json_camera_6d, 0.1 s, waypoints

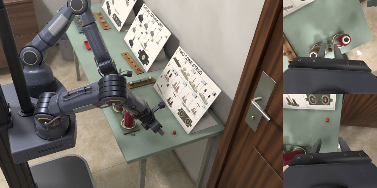R 80 169 1569, 38 46 80, 55 58 -60, 59. L -87 26 1682, 35 72 59, -12 67 -74, 27. Base. Camera 1302, 4 -74 -67
{"right": {"position": [0.080, 0.169, 1.569], "rotation": [0.744, -0.667, 0.029, 0.546, 0.583, -0.601], "gripper": 0.059}, "left": {"position": [-0.087, 0.026, 1.682], "rotation": [0.927, -0.188, -0.325, -0.123, 0.667, -0.735], "gripper": 0.027}, "base": [0.000, 0.000, 0.000]}

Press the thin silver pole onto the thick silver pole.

{"right": {"position": [0.080, 0.168, 1.569], "rotation": [0.738, -0.673, 0.035, 0.554, 0.576, -0.601], "gripper": 0.059}, "left": {"position": [-0.087, 0.022, 1.679], "rotation": [0.926, -0.195, -0.324, -0.118, 0.665, -0.737], "gripper": 0.027}, "base": [0.000, -0.001, 0.000]}
